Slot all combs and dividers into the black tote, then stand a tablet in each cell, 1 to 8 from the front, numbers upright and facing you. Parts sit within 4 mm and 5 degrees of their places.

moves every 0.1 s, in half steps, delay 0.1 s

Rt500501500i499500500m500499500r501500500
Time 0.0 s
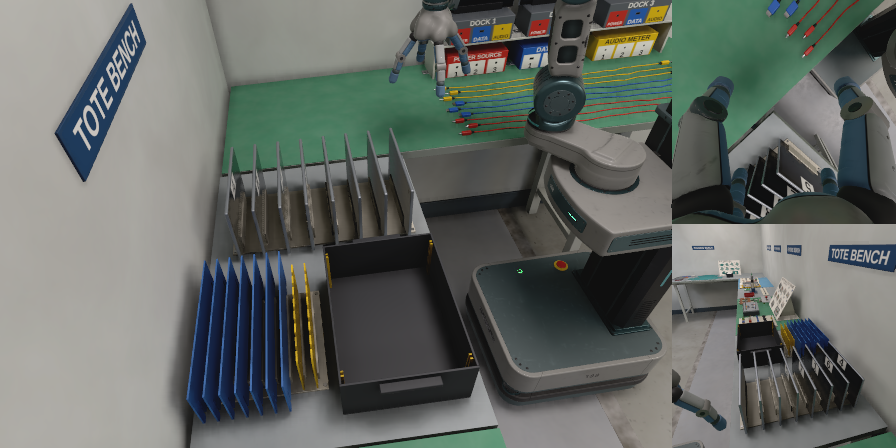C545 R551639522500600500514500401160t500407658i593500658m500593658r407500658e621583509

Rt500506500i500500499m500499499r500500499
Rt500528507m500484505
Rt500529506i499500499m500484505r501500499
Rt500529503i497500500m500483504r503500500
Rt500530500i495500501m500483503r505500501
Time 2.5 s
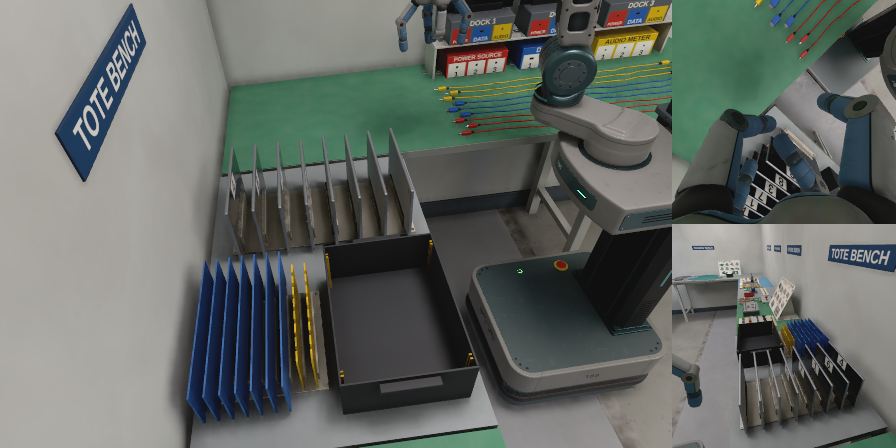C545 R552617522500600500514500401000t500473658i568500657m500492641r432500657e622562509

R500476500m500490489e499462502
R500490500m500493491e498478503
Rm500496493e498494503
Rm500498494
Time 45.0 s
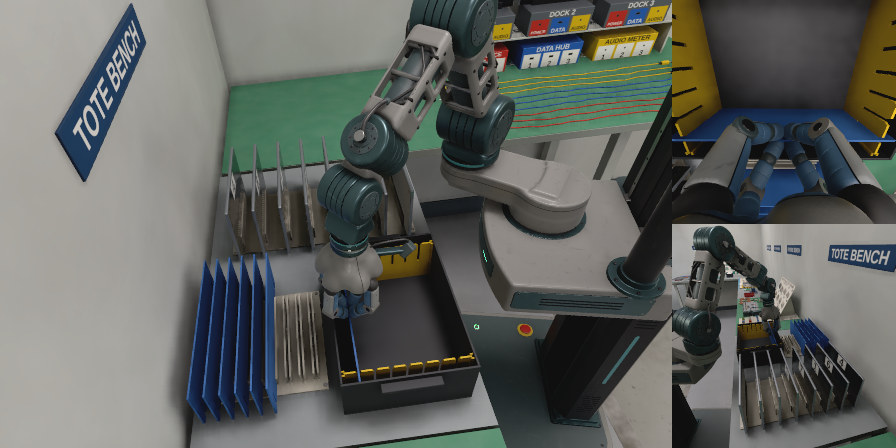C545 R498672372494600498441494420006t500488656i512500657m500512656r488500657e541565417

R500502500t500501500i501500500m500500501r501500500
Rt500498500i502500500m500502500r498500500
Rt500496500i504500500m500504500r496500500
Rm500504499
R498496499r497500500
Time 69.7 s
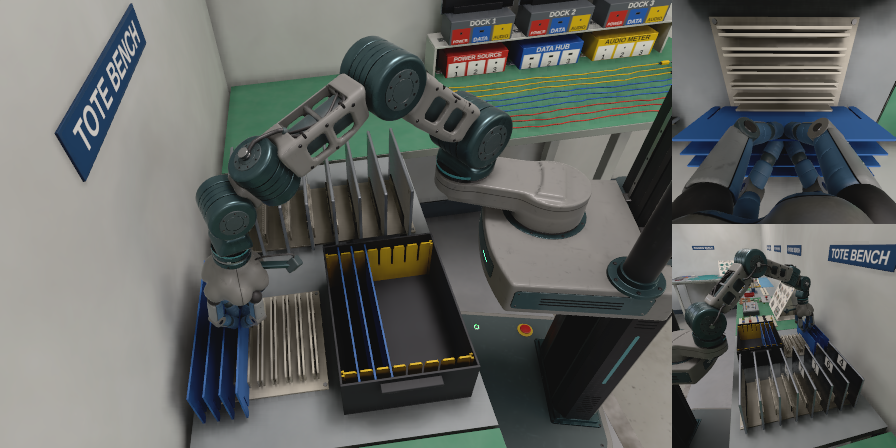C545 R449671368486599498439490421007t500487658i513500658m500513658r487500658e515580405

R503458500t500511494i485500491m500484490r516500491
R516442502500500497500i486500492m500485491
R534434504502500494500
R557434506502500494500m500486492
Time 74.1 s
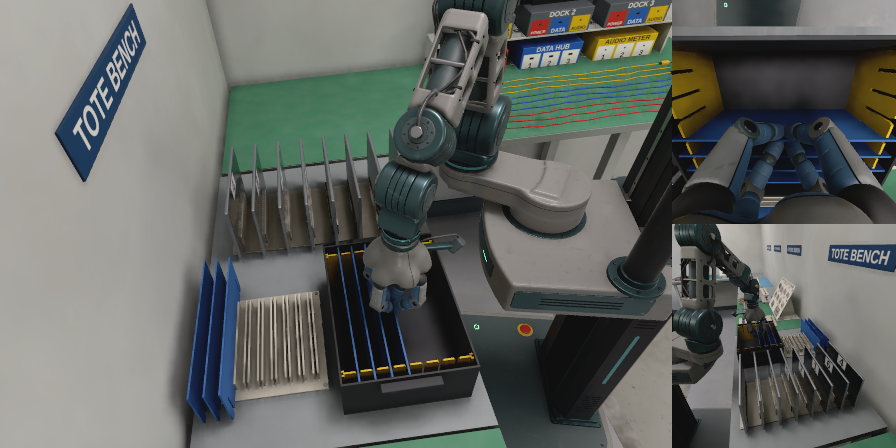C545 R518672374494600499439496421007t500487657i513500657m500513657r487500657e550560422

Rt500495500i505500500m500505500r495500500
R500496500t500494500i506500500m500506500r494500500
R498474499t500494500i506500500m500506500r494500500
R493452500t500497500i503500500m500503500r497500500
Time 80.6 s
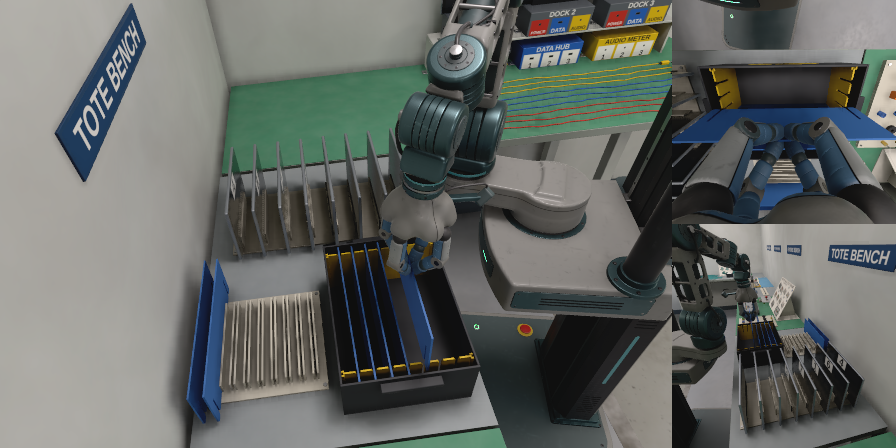C545 R525649375493600498438494422005t500489657i512500657m500512657r488500657e558557436

R502564501
R500574500
R500572500
R500562500
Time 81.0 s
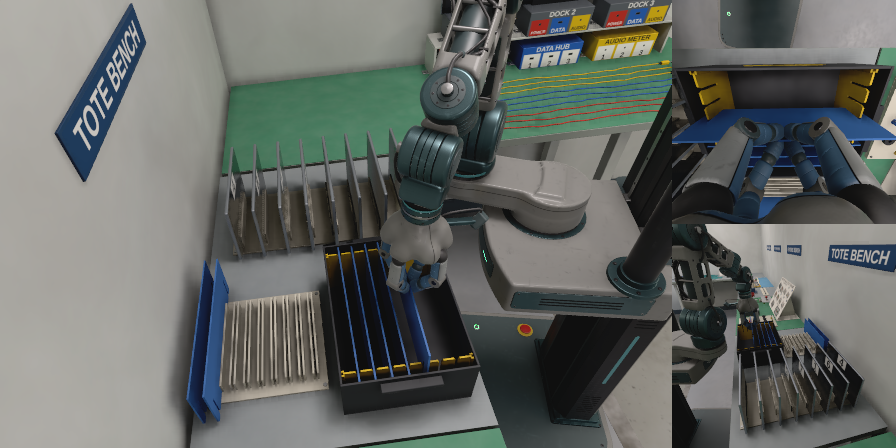C545 R525663375493600499438495422005t500489657i512500657m500512657r488500657e555557428

R502544501
R500526500
hold
R500502500
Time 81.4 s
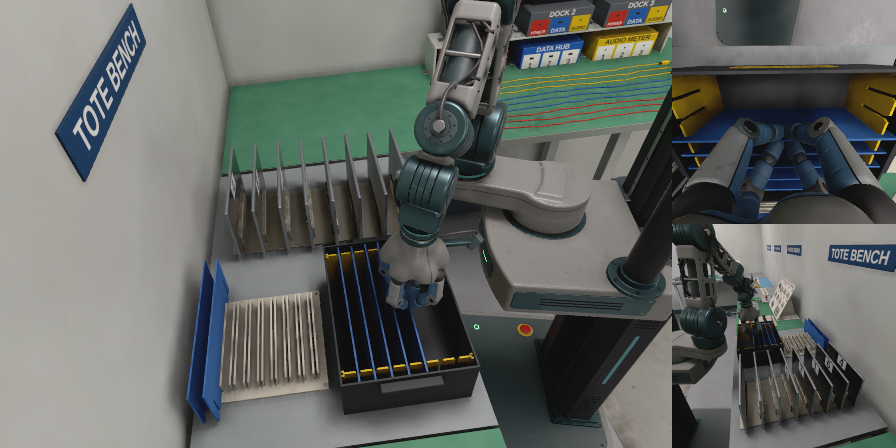C545 R525671375493600498438494422005t500489657i512500657m500512657r488500657e553558424

Rt500509496i487499493m499485491r514499493
Ri487499493m499485491r514499493
Rt500507497i490499495m499488494r511499495
R500500500t500502498i497500498m500496498r504500498
R500502500t500499500i501500500m500501500r499500500
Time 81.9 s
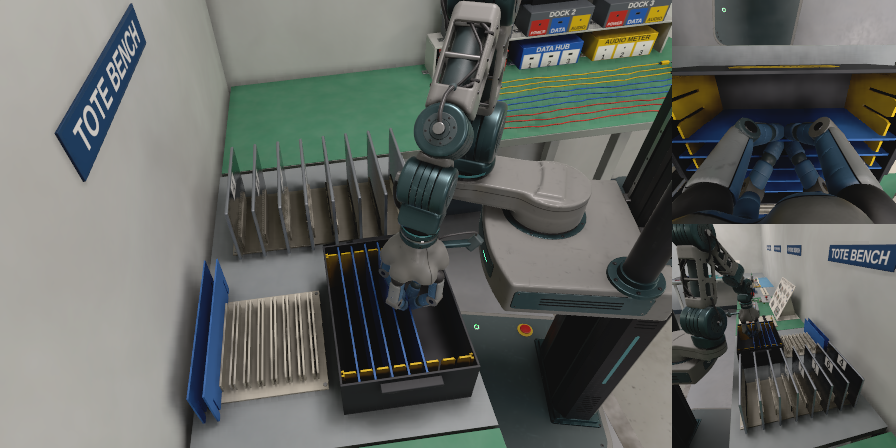C545 R525671375493600498438494422005t500488657i512500657m500512657r487500657e553558424

Rt500497500i503500500m500503500r497500500
Rt500495500i505500500m500505500r495500500
Rt500493500i507500500m500507500r494500500
R500496500t500494500i506500500r494500500
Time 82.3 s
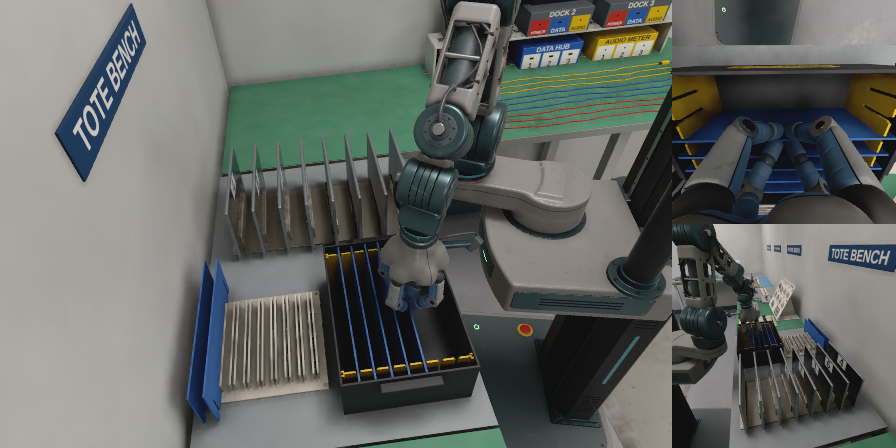C545 R525672375493600498438494422013t500484657i516500657m500516658r484500657e553558424

R497474500t500497500i503500500m500503500r497500500
R493452500
R470454498500500503500t500501500i499500500m500499500r501500500
R443470494499500504500
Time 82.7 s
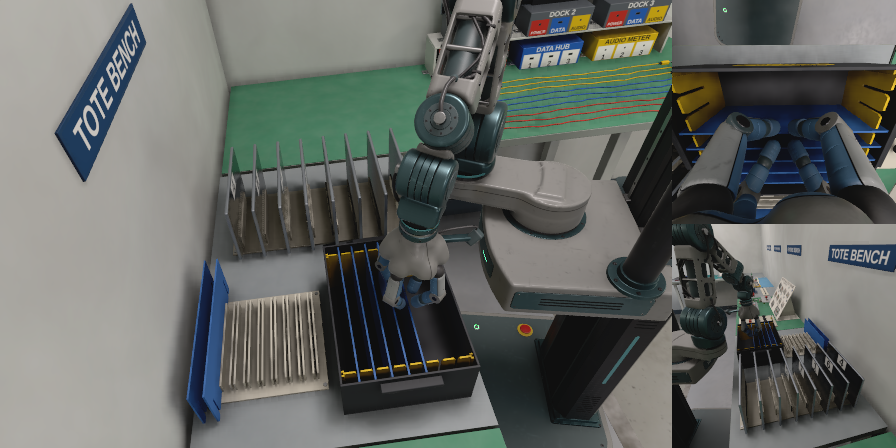C545 R523665375493600498438494422021t500480657i520500657m500520658r480500658e554557428

R416486490499500504500
R397492490499500504500e462514471
R388496489501500506500
R387498491500500507500
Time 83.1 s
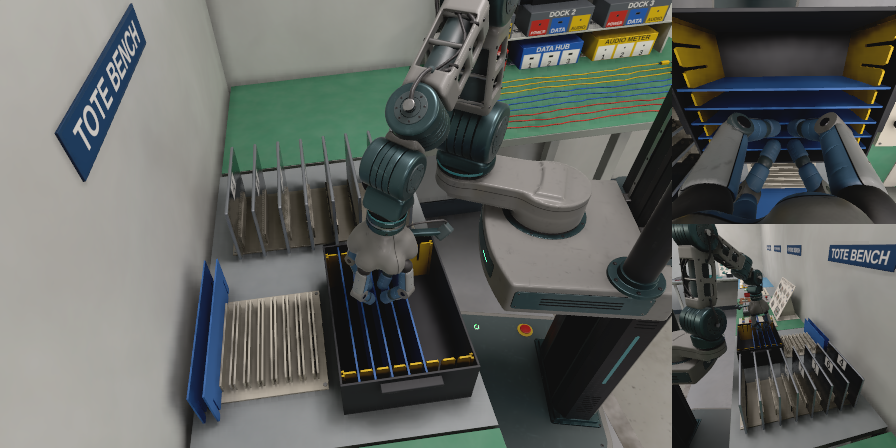C545 R505662373490599498439492422020t500481657i519500657m500519658r481500657e547559422

R389496487500500507500
R388496489499500509500
R388496489499500509500
R386496488500500507500
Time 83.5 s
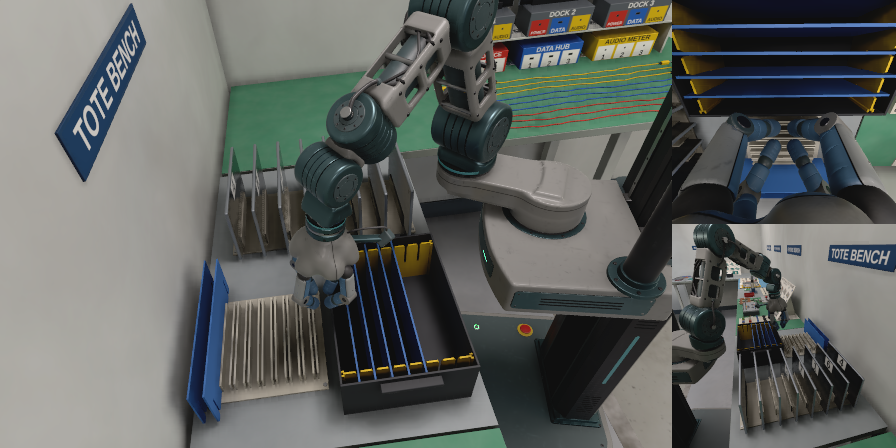C545 R481661371486599498439489422020t500481657i519500657m500519658r481500657e536564414

R387496486500500507500
R386496488499500509500
R388494489499500509500
R392496487500500507500
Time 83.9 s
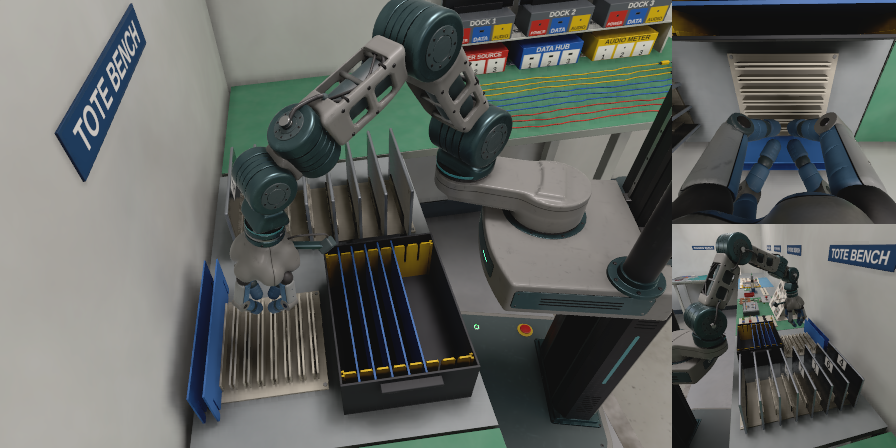C545 R457660368482598498440487421019t500481657i519500657m500519658r481500657e522571407

R406506487498500506500
R425518491498500506500
R455530495
R479538495
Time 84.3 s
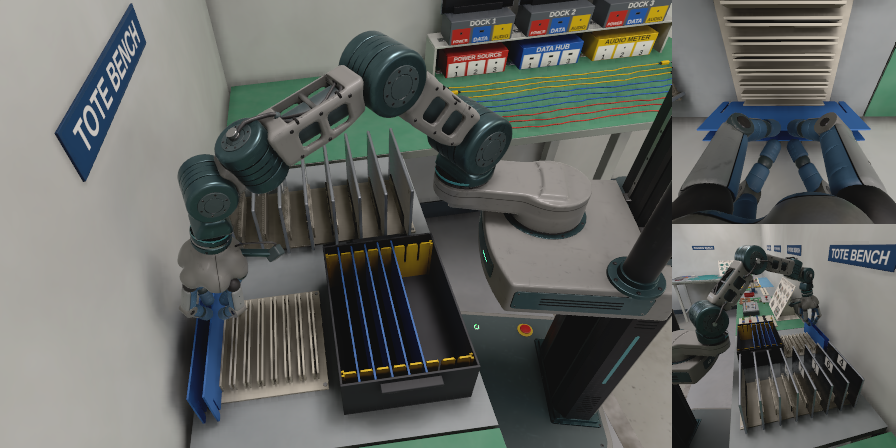C545 R438662367479598497440485422019t500481657i519500657m500519658r481500657e512580402

R495542497
R500538500
R500524500
hold
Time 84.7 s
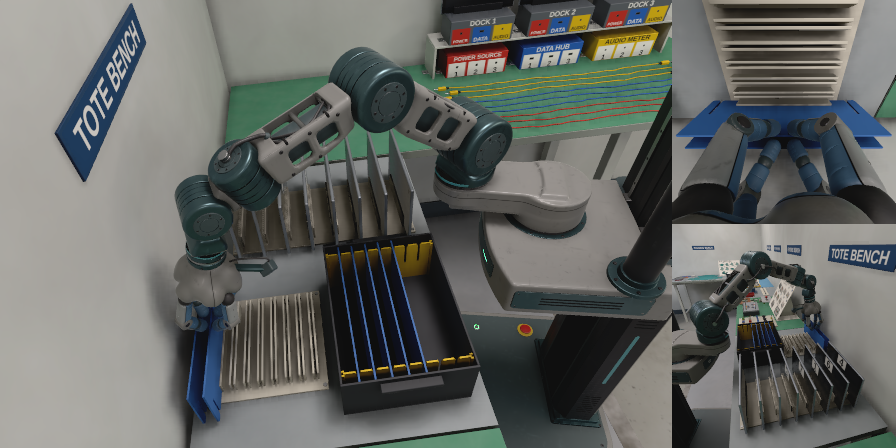C545 R437671366478598497440484422019t500481657i519500657m500519658r481500657e510583401

hold
hold
R502502501t500505500i496500501m500495500r505500500
hold
R502502501t500505500i496500500m500494500r505500500
